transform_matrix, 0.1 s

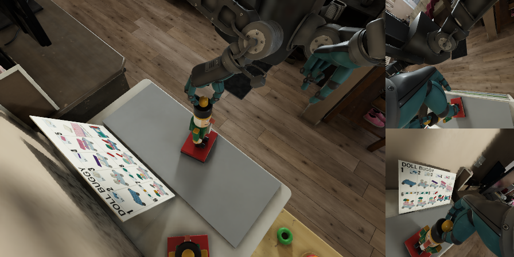R 419 94 313, 1 1 -100, 61 -79 0, 29, tips 15 23 125, 24 68 125, 6 68 125, -10 42 59. L 281 302 399, 41 -4 -91, 73 62 30, 25, tips 15 -20 124, 15 -75 126, 6 -44 74, -10 -40 66. Base. Camera 716 308 817, -36 -31 -88, -67 74 2
right matrix: 0.789 0.615 0.007 0.419 0.615 -0.789 0.008 0.094 0.011 -0.002 -1.000 0.313; gripper: 0.029; thumb: 0.015 0.023 0.125; index: 0.024 0.068 0.125; middle: 0.006 0.068 0.125; ring: -0.010 0.042 0.059
left matrix: -0.552 0.726 0.410 0.281 0.785 0.618 -0.037 0.302 -0.280 0.302 -0.911 0.399; gripper: 0.025; thumb: 0.015 -0.020 0.124; index: 0.015 -0.075 0.126; middle: 0.006 -0.044 0.074; ring: -0.010 -0.040 0.066
base: 0.000 0.000 0.000

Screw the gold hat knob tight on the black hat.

right matrix: 0.431 0.902 0.002 0.419 0.902 -0.431 0.010 0.095 0.010 -0.003 -1.000 0.313; gripper: 0.031; index: 0.024 0.069 0.125; middle: 0.006 0.069 0.125; ring: -0.010 0.041 0.064
left matrix: -0.552 0.726 0.410 0.281 0.785 0.618 -0.036 0.302 -0.280 0.302 -0.911 0.398; thumb: 0.015 -0.019 0.124
